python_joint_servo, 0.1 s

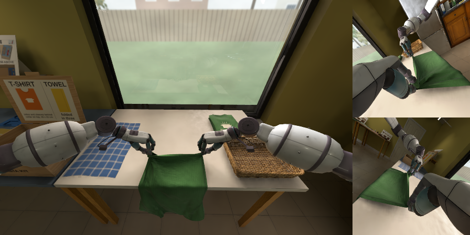R joints 85 60 -68 108 114 -47 -55, 648 -148 64, 4 30 -95, 15 94 31, 0, tips 16 49 153, 26 59 154, 7 60 155. L joints 93 60 -79 105 121 -45 -60, 654 149 59, 2 -30 -95, -13 94 -30, 0, tips 23 -49 153, 39 -61 155, 6 -61 154. Torso joints 412. Base. Head 0 35. Camera 233 0 581, 82 0 -57, 0 -100 0
right.servo_j([1.487, 1.055, -1.191, 1.876, 1.998, -0.820, -0.953])
right.gripper.move(0.000)
right.move_thumb(0.016, 0.049, 0.153)
right.move_index(0.026, 0.059, 0.154)
right.move_middle(0.007, 0.060, 0.155)
left.servo_j([1.629, 1.054, -1.372, 1.839, 2.109, -0.786, -1.045])
left.gripper.move(0.000)
left.move_thumb(0.023, -0.049, 0.153)
left.move_index(0.039, -0.061, 0.155)
left.move_middle(0.006, -0.061, 0.154)
torso.move(0.412)
base.move(0.000, 0.000, 0.000)
head.move(0.000, 0.609)

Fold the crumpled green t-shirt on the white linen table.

right.servo_j([1.525, 0.997, -1.208, 1.788, 1.966, -0.852, -0.938])
right.move_thumb(0.024, 0.075, 0.143)
right.move_index(0.029, 0.044, 0.146)
right.move_middle(0.007, 0.052, 0.150)
left.servo_j([1.659, 0.994, -1.386, 1.749, 2.080, -0.814, -1.025])
left.move_thumb(0.025, -0.072, 0.143)
left.move_index(0.029, -0.046, 0.147)
left.move_middle(0.007, -0.053, 0.150)
torso.move(0.413)
